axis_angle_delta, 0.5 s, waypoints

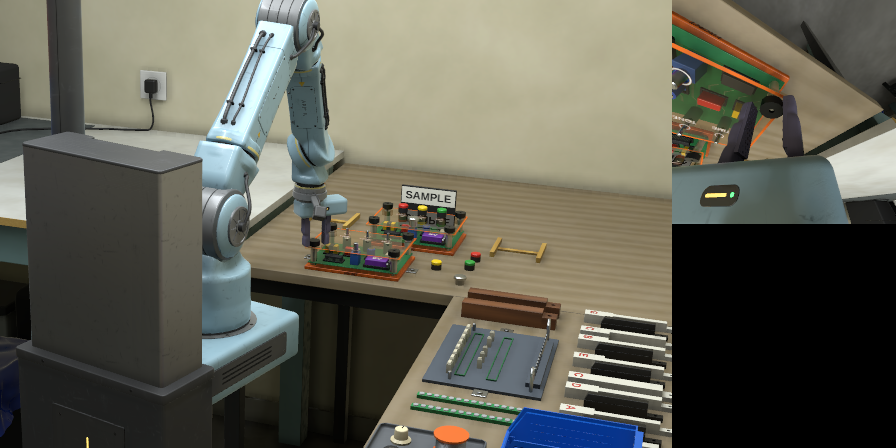R 513 87 63, 0 0 -100, -84 54 -1, 32. Base. Camera -1336 -1071 775, 82 49 -30, 52 -85 4

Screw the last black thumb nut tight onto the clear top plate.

position: 0.0 0.0 0.0; rotation: 0.93 -0.15 0.32 0.1; gripper: 0.1
base: 0.0 0.0 0.0
